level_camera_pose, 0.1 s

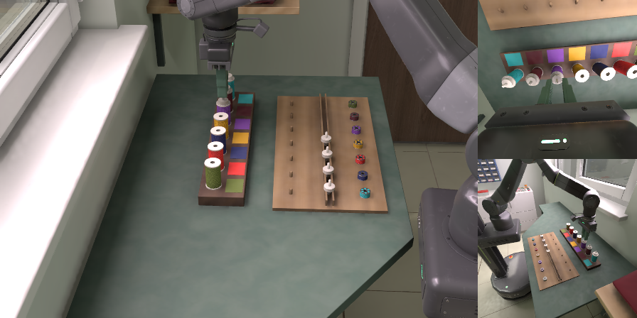R -51 698 1282, 0 100 0, -7 0 -100, 19. Camera 813, -1 57 82, 100 2 0
R487675571500600500493500400019

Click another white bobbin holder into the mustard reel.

R492670569
